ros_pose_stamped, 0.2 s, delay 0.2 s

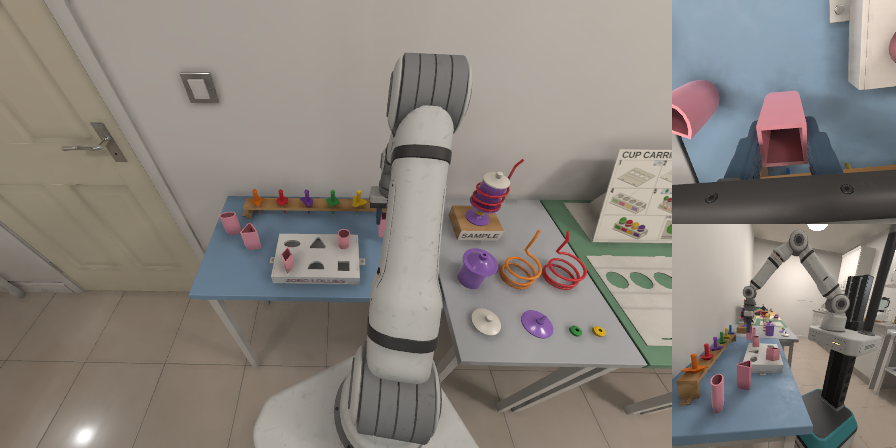R 504 -288 96, 0 -1 -100, 46 89 0, 33. Base. Head -25 48. Camera -4 116 768, 61 -28 -74, -42 -91 0
pose: {position: {x: 0.5044, y: -0.2880, z: 0.0958}, orientation: {x: 0.239, y: 0.971, z: -0.003, w: 0.002}}
gripper: {position: 0.0333}
base: {forward: 0.0000, left: 0.0000, turn_left: 0.000}
head: {pan: -0.431, tilt: 0.829}

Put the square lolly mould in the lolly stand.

pose: {position: {x: 0.4711, y: -0.1934, z: 0.1116}, orientation: {x: 0.231, y: 0.973, z: -0.004, w: 0.003}}
gripper: {position: 0.0242}
base: {forward: -0.0002, left: 0.0000, turn_left: 0.000}
head: {pan: -0.428, tilt: 0.829}
